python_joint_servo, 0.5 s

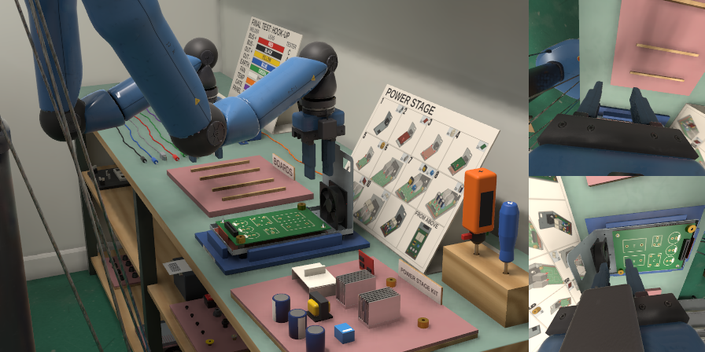R joints -25 23 85 0 -108 110, 526 -10 155, 0 0 -100, -100 -9 0, 31. L joints 7 -8 122 0 -113 -97, 368 252 136, 0 0 -100, 100 0 0, 50. Torso joints 729. Base. Camera -138 -1462 704, 33 88 -33, 93 -36 -3
right.servo_j([-0.431, 0.405, 1.484, 0.002, -1.887, 1.916])
right.gripper.move(0.031)
left.servo_j([0.124, -0.145, 2.121, 0.000, -1.977, -1.694])
left.gripper.move(0.050)
torso.move(0.729)
base.move(0.000, 0.000, 0.000)

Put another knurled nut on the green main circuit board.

right.servo_j([-0.146, 0.325, 1.603, -0.001, -1.930, 1.153])
left.servo_j([0.122, -0.145, 2.121, -0.001, -1.978, -1.693])
